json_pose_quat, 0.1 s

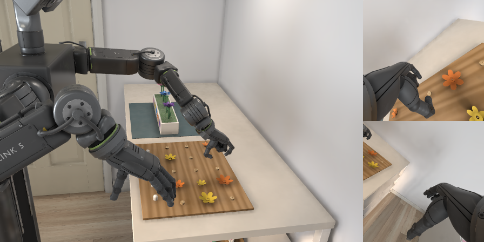R 360 -441 286, 0 0 -100, 100 0 0, 81, tips 13 -10 103, 18 89 104, 3 90 105, -11 90 102, -24 88 86. L 607 27 76, -1 1 -100, -97 -24 1, 30, tips 13 -10 91, 13 -68 91, 5 -36 62, -8 -34 55, -18 -33 50. Base. Camera 376 -924 661, 9 90 -42, 100 -8 4
{"right": {"position": [0.360, -0.441, 0.286], "rotation": [0.001, -0.707, -0.707, 0.001], "gripper": 0.081, "thumb": [0.013, -0.010, 0.103], "index": [0.018, 0.089, 0.104], "middle": [0.003, 0.090, 0.105], "ring": [-0.011, 0.090, 0.102], "little": [-0.024, 0.088, 0.086]}, "left": {"position": [0.607, 0.027, 0.076], "rotation": [0.001, -0.788, 0.615, 0.005], "gripper": 0.030, "thumb": [0.013, -0.010, 0.091], "index": [0.013, -0.068, 0.091], "middle": [0.005, -0.036, 0.062], "ring": [-0.008, -0.034, 0.055], "little": [-0.018, -0.033, 0.050]}, "base": [0.000, 0.000, 0.000]}

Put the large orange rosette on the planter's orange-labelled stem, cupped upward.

{"right": {"rotation": [0.001, -0.707, -0.707, 0.000]}, "left": {"position": [0.620, -0.017, 0.057], "rotation": [0.002, -0.790, 0.613, 0.002], "middle": [0.005, -0.037, 0.062], "little": [-0.017, -0.033, 0.050]}}
